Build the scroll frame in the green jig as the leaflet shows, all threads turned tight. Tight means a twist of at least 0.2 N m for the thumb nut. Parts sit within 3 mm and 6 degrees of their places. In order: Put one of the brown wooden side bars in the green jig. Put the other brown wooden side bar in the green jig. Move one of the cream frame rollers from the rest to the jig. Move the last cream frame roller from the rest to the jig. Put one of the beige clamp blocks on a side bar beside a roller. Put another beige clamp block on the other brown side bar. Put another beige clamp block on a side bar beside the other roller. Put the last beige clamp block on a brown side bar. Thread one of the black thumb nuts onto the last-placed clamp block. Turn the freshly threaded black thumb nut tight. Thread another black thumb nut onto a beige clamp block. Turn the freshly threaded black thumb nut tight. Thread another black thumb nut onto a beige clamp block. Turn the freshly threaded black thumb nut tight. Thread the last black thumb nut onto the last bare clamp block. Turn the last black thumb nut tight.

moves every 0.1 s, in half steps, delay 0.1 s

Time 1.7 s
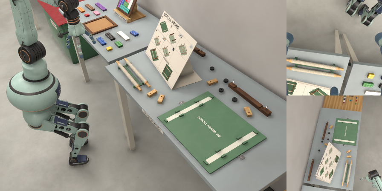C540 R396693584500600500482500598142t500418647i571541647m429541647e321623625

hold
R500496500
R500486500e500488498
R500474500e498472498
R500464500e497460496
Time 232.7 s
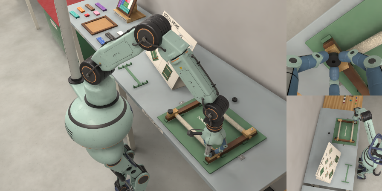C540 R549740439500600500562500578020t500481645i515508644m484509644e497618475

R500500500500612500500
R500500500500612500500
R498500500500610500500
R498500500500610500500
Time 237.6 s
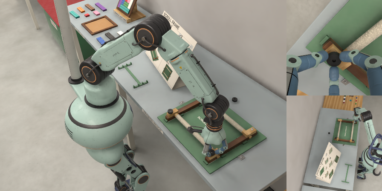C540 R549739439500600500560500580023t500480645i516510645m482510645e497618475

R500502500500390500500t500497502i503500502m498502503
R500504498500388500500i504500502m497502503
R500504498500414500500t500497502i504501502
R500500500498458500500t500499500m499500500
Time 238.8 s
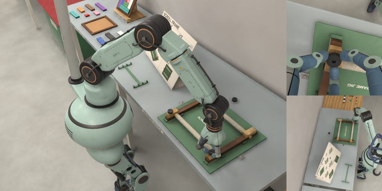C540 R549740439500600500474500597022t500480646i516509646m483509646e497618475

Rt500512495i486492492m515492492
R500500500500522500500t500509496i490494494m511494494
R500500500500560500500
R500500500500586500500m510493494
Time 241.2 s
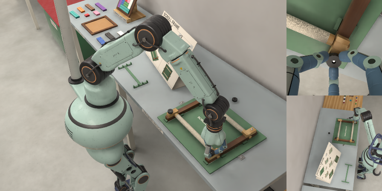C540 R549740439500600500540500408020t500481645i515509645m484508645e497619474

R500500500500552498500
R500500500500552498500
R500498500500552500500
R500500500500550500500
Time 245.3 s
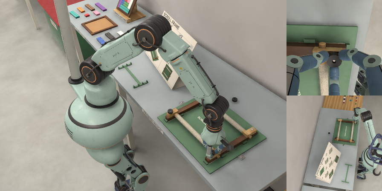C540 R549740439500600500400500495022t500480646i518507646m484510645e497618474

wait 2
Rt500498500i502502500m498502500
Ri502502501m498502501
Rt500498501i502502501m498502501
Ri501502501
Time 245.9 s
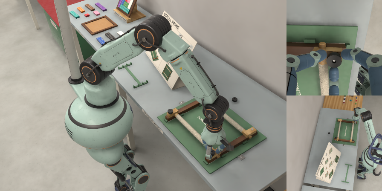C540 R549740439500600500400500495031t500476646i521511646m480511646e497618474

Rt500499501m499501501
hold
Rm499501500
R500484500
R500462500500502500500t500498500i502501500m498501500
R504448511500498500500t500497500i503502500m497502500
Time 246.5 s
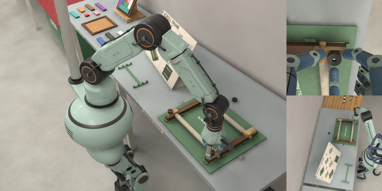C540 R549738439500600500400500496034t500475647i522512647m478513646e497618475

R514442527500492500500
R527448552500470500500
R541458576500446500500
R548472594500428502500
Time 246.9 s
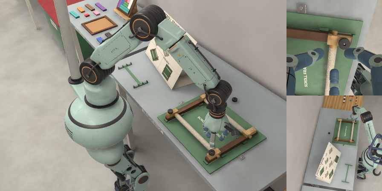C540 R553726447501600500402501480041t500472647i525514647m475514647e494612480

R550488596500420502500
R549500592502416500500
R545506587502416500500
R542510583502416500500
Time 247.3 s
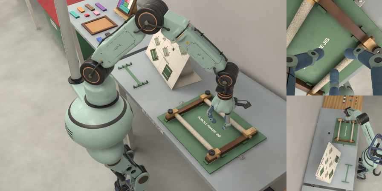C540 R563724467500600500430500428041t500472647i525514647m475515647e497611491

R542510583500414500500
R541510578500416498500
R541508578502418498500
R541508580502416500500
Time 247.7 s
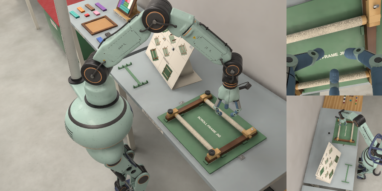C540 R572726484500600500486500401041t500472647i525514647m475515647e502614499

R541508580500416500500
R542508583500416500500
R542512583502416500500
R545518589502414500500
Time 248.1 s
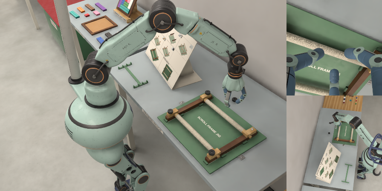C540 R581728502500600499547500412041t500472647i525514647m475515647e507620507

R549526592500416498500
R545536589500426498500
R541544580500436500500
R528548558502458500500
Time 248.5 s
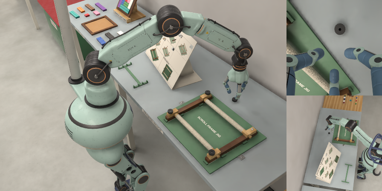C540 R591734521500600499588500453041t500472647i525514647m475515647e514630516

R516548533502482498500
R508534514
hold
hold
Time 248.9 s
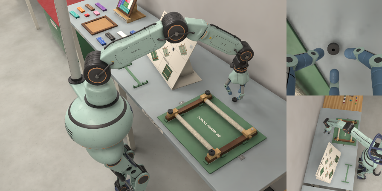C540 R594743528500600500594500466041t500472647i525514647m475515647e518640520

hold
R498514502t500503500i498499500m502499500
R496528501t500504499i496498499m503498499
R496534501t500506498i493496498m507496498
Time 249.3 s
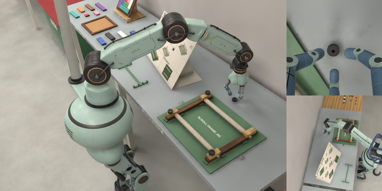C540 R594745528500600500594500465039t500473647i524514647m476514647e518640520

R498530502500498500500t500502499i498499499m502499499
R498524500t500499501i501500501m500500501
R500518500
R500510500t500498501i502501501
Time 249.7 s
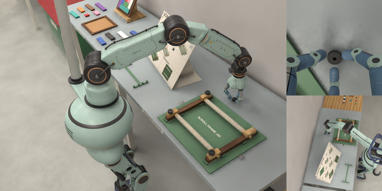C540 R593750528500600500594500466033t500475646i521512646m479513646e519644520

hold
R500500500
Rt500506500i495498500m505497500
hold
Rt500506500i495497500
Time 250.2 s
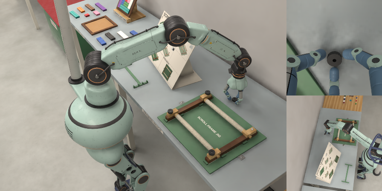C540 R594751528500600500594500466031t500477647i521512647m480512647e520644520

Rt500505500i495497500m505497500
Rt500503498i496497498m504498498
Rt500504498i495497497m505497497
hold
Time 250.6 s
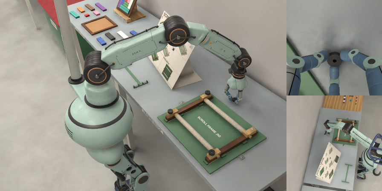C540 R594751528500600500594500466022t500481647i517510647m484510647e520644520

Rm503498499
hold
hold
R502480498500502500500
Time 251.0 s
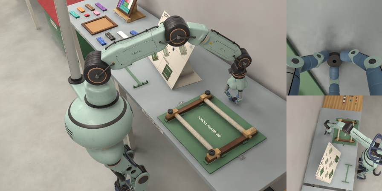C540 R594751528500600500594500466022t500481646i517510646m484509646e520644520

R505458495500500500500
R505440485500484500500
R503432472500466500500
R503438458500446500500
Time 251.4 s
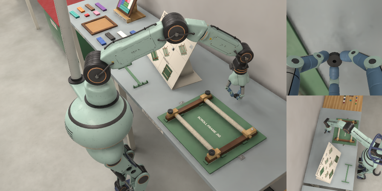C540 R594742526500600500596500473022t500481646i516510646m484509646e518640520

R503450448500428502500
R504464444500422502500t500504498i496496498m505497497
R504470444500420500500t500505498i495496498m506497497
R504474446500420500500
